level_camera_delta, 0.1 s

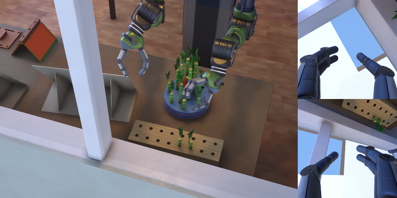R -81 1210 1168, 2 75 -66, 99 9 14, 41, tips 0 -29 146, 12 28 147, -12 28 147. L 131 1255 1059, -73 18 -66, 48 83 -30, 41, tips 0 30 146, 12 -29 147, -12 -28 147. Base. Camera 1602, -1 76 65, 100 2 0

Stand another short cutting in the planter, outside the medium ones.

R500472501500500500501t500499500i500500500m500500500 L500472501i500500500m500500500 B500500500
